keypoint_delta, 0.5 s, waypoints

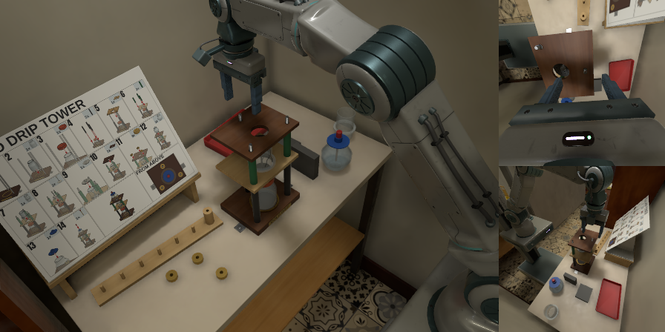R -52 521 730, 0 100 -1, -72 1 69, 76. Camera 844, -5 70 71, 100 7 0

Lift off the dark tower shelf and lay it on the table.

R498552497
